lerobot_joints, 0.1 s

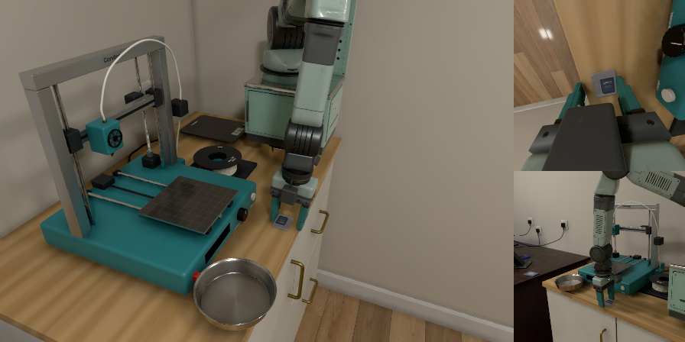R joints -30 56 -8 116 14 10 12, 372 111 15, 0 -8 -100, -1 -100 8, 56. Camera 1026 289 558, -79 -32 -52, -38 92 2
{"j1.pos": -30.3, "j2.pos": 56.4, "j3.pos": -8.2, "j4.pos": 116.1, "j5.pos": 14.1, "j6.pos": 10.1, "j7.pos": 12.1, "grip.pos": 60}

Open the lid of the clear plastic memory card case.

{"j1.pos": -29.5, "j2.pos": 56.8, "j3.pos": -7.5, "j4.pos": 116.2, "j5.pos": 13.9, "j6.pos": 9.3, "j7.pos": 11.5, "grip.pos": 41}
